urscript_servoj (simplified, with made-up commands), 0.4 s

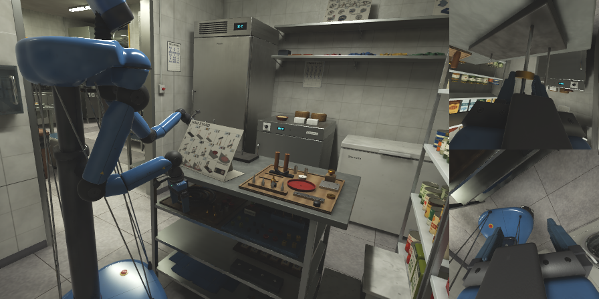R joints 0 -31 140 0 -100 -4, 269 -215 828, 15 0 -99, 8 -100 1, 94. L joints 25 35 81 36 -77 139, 736 386 1009, 75 -28 -60, 35 94 0, 37. Torso joints 645. Base. Camera -176 -1185 1383, 55 79 -26, 83 -56 5
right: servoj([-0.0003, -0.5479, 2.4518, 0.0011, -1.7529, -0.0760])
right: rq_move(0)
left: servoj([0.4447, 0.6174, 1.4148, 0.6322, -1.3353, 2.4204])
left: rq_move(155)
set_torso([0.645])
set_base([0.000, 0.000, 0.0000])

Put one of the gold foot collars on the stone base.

left: servoj([0.4457, 0.5644, 1.2836, 0.6682, -1.1875, 2.3025])
left: rq_move(254)
